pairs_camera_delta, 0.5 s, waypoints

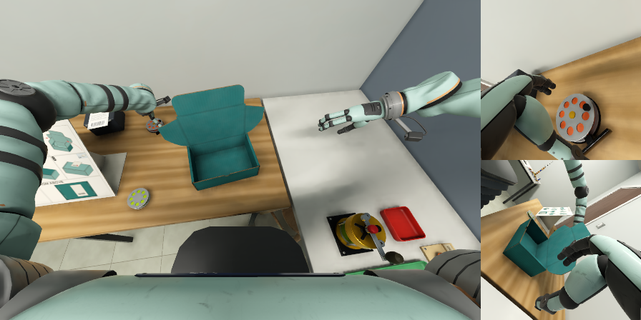R 266 -90 465, -37 28 88, -93 -12 -36, 61, tips 13 2 104, 18 76 105, 3 76 105. L -390 -176 716, 0 50 87, 77 55 -32, 81, tips 13 23 96, 18 -101 97, 3 -101 98. Base. Head 0 53. Camera 579, 0 -50 -87

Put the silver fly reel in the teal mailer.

R: position x=+0 y=+0 z=+0 grip=+1 thumb thumb_x=+0 thumb_y=+0 thumb_z=+0 index index_x=+0 index_y=+0 index_z=+0 middle middle_x=+0 middle_y=+0 middle_z=+0 | L: position x=+0 y=+14 z=+27 rotation rx=+0.2 ry=+0.0 rz=+0.0 thumb thumb_x=+0 thumb_y=-5 thumb_z=+3 index index_x=+0 index_y=+8 index_z=+5 middle middle_x=+0 middle_y=+8 middle_z=+6 | base forward=+0 left=+0 turn_left=+0.0
